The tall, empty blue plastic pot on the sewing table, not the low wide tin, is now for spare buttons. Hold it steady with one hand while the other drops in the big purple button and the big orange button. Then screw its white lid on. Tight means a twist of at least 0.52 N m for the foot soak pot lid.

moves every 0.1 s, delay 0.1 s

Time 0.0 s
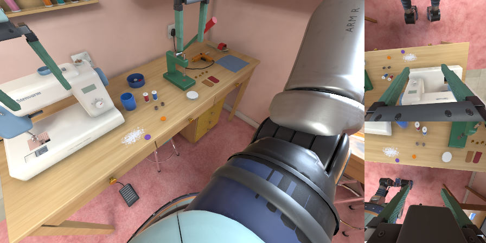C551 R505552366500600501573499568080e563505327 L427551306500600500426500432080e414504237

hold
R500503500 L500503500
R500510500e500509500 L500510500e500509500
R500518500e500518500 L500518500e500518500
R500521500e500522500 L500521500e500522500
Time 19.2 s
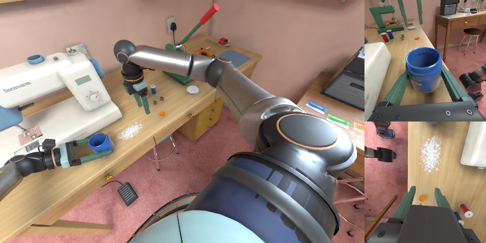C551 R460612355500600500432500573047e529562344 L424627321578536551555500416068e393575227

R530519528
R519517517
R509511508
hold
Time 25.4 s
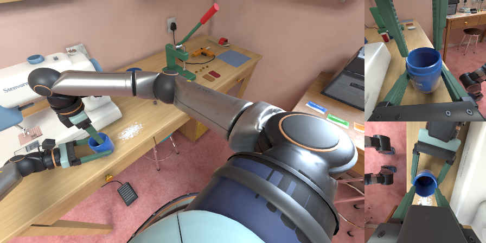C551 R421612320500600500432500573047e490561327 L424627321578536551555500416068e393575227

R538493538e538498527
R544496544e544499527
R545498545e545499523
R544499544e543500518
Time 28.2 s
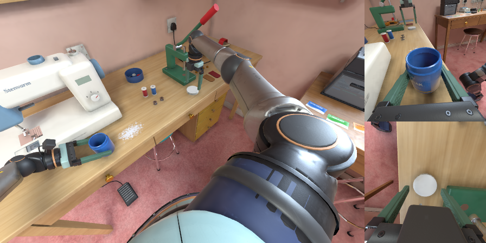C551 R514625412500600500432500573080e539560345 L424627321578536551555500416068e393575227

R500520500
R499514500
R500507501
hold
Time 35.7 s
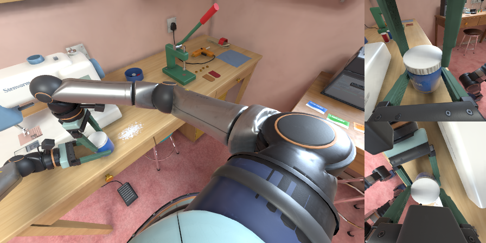C551 R418616318500600500495500600068e488567324 L424627321578536551555499416068e393575227

R500503500500547499500
R500503500501547499500
R501502500501547499500
R500502500500547499500
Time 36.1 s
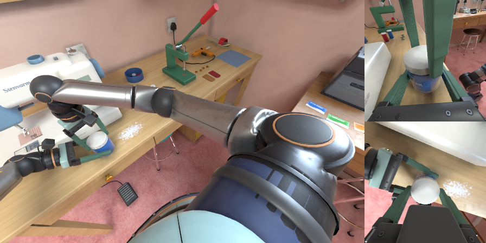C551 R418616318500600500560500580068e488570322 L424627321578536551555499416068e393575228

R500502501500547499500 L501500501500500500500
R500502500501548499500
R501502500501548499500
R501502500501547499500
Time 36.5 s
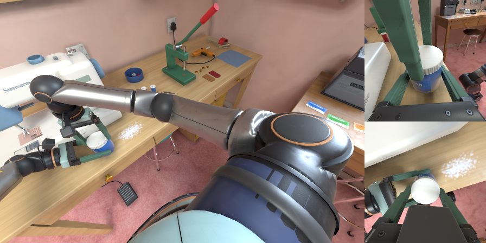C551 R418616318500600500595500531068e487573320 L424626321578536551555499416068e394575228

R501502500500547499500 L500500500
R501502500500539499500
R501503500500524499500
R500503500500517499500
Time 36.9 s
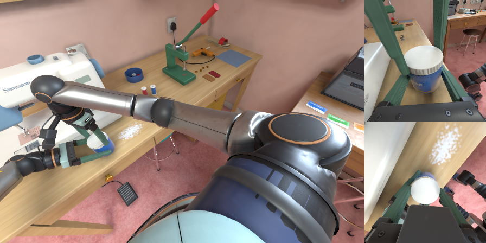C551 R418616318499600500593501464068e487576318 L425626321579536550554499416068e393575228

R501502500500526499500
R501503500500533499500
R501503500500530499500
R501502500500524498500
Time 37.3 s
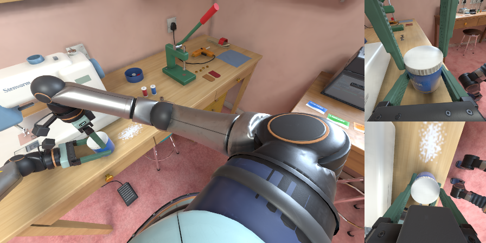C551 R418616318499600500573501432068e486578316 L425626321579536550554499416068e393575228

R501502500500520498500
R501503500499515499500
R501503500499509500500
hold
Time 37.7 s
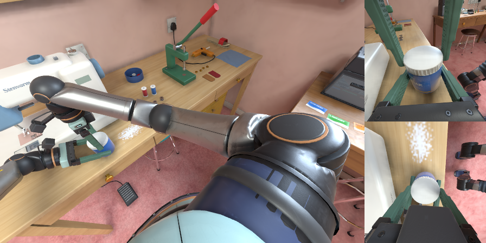C551 R418616318500600500557501418068e486579314 L425626320580536549552499415068e394575229

hold
L499500502501497500512
hold
hold
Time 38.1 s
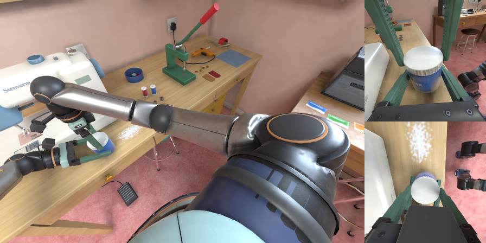C551 R418616318499600500556501417068e486579314 L425626321579536549553499415073e394575229

hold
L499501500
L493498496
L486494491e493491494
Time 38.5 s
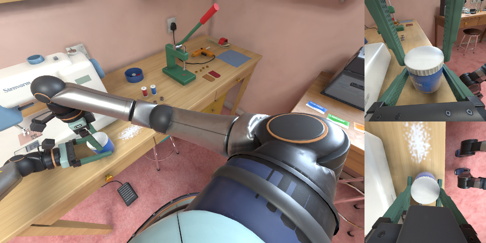C551 R418616318499600500555500416068e486580314 L424626321578536551554500416080e393575228

L476488484e489488490
L468484479
L466479477
L469477479
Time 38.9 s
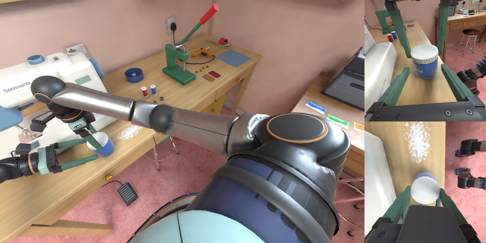C551 R418616318499600500555500416068e486580314 L413621313578536551555500416080e389570222

L475481484
L483487489
L492493495
hold
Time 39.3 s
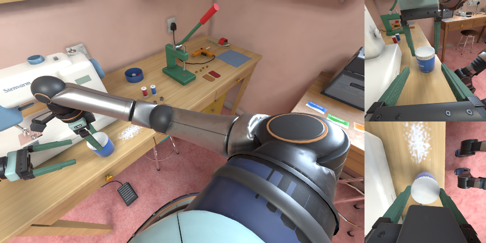C551 R418616318499600500555500416068e486580314 L403614307578536551555500416080e386566217

L500500500
hold
R501502501
R505495506500499499500
R510487513500497498500
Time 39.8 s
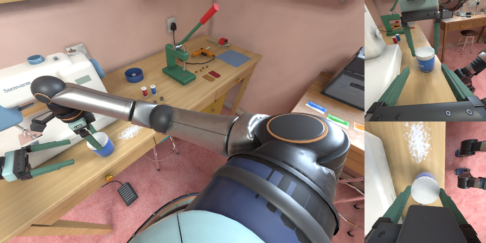C551 R419616318500600500555500416068e486580314 L403613307578536551555500416080e385566216

R517482524499496499500
R526483536499496500500
R531488545500496500500e532482539
R532493549500497500500e537476540
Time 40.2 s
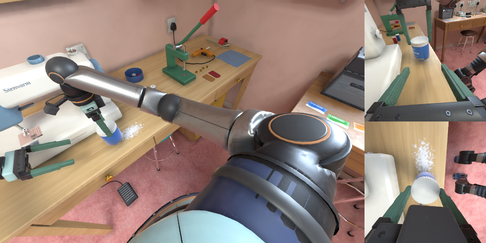C551 R428609330501600500560499420068e491576322 L403613307578536551555500416080e385566216

R529498550500497500500e536473534
R527500551499497500500e531474526
R523502553499497500500e522480516
R517504553500497501500e509487508
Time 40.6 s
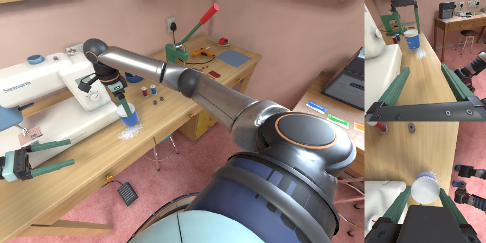C551 R441609353502600499563498423068e506565337 L403613307578536551555500416080e385566216

R508506549500497501500e497489500
R500507545500497500500
R496508536501497500500
R494509527
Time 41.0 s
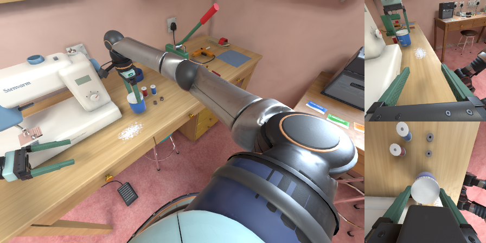C551 R444611372501600498567498425068e504559337 L403613307578536551555500416080e385566216

R496511516501499500500
R498511506
R499509501
hold
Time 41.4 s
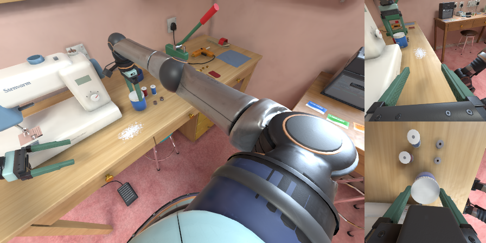C551 R443616380501600499568499427068e494555331 L403613307578536551555500416080e385566216

hold
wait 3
R500501499
hold
R500501499
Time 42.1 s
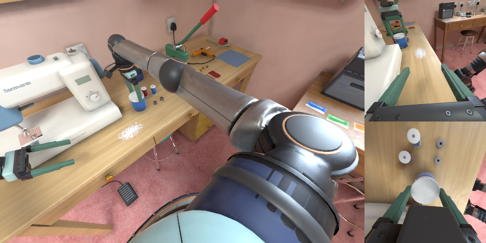C551 R443616380501600500568499427068e494555331 L403613307578536551555500416080e385566216

hold
hold
hold
R501501500500500500512
hold
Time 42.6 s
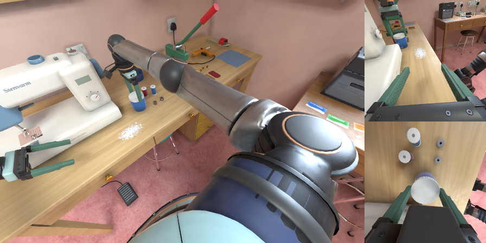C551 R443616380501600500568499427068e494555331 L403613307578536551555500416080e385566216

R500500500
hold
R499493500
R501483500
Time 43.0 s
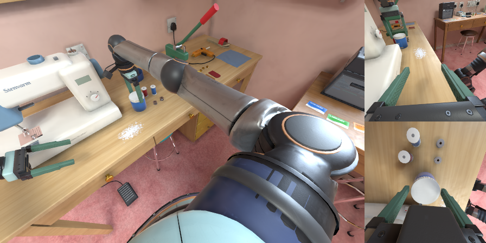C551 R443616380501600500568499427080e495556332 L403613307578536551555500416080e385566216

R503473496
R509468491
R513468488
R513472488
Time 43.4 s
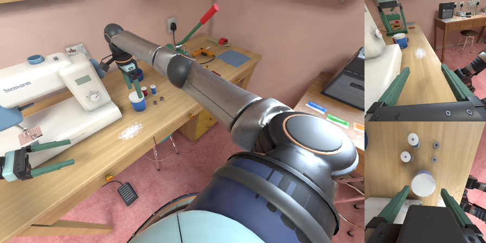C551 R444606378501600500568499427080e501554336 L403613307578536551555500416080e386566216

R511478490
R507487494
hold
hold
